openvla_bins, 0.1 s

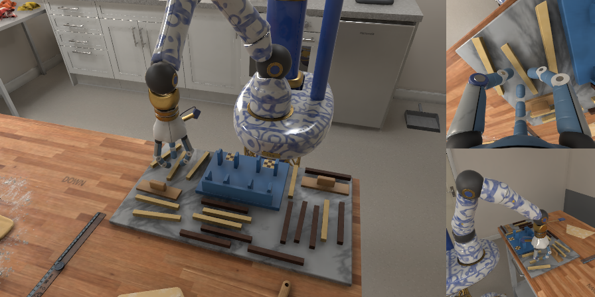R -137 32 903, 3 78 63, 22 61 -76, 29, tips 0 -22 147, 20 11 147, -19 11 146. Base. Camera 625, -3 -78 -63

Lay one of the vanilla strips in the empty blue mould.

128 129 129 128 128 128 35 128 129 128 127 128 128 129 128 128 128 128 128
